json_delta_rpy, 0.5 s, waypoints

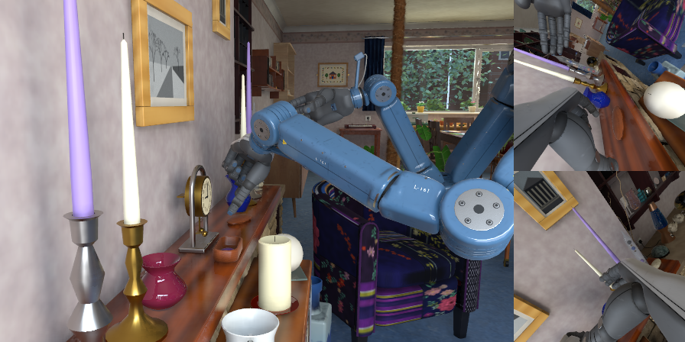R 762 -157 292, 69 67 -28, 67 -74 -11, 136, tips 21 -15 175, 30 148 177, 6 149 178, -18 150 173, -40 147 146. L 883 25 72, 51 -9 -86, -8 99 -15, 70, tips 21 -4 177, 22 -129 178, 9 -62 106, -14 -57 94, -30 -56 84. Camera 660 1117 315, 15 -98 -15, -99 -15 0

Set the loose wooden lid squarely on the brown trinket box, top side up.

{"right": {"position": {"x": 0.1, "y": -0.3, "z": -0.1}, "rotation": {"roll": 0.0, "pitch": -0.1, "yaw": 0.0}}, "left": {"position": {"x": -0.3, "y": -7.0, "z": -11.0}, "rotation": {"roll": -6.2, "pitch": 14.9, "yaw": 16.0}, "grip": 0.31, "thumb": {"thumb_x": 0.0, "thumb_y": -19.6, "thumb_z": -7.0}, "index": {"index_x": 0.0, "index_y": 21.0, "index_z": -8.5}, "middle": {"middle_x": -0.1, "middle_y": 0.8, "middle_z": -0.7}, "ring": {"ring_x": -0.1, "ring_y": -0.1, "ring_z": -0.2}, "little": {"little_x": 0.0, "little_y": -0.5, "little_z": -0.5}}}
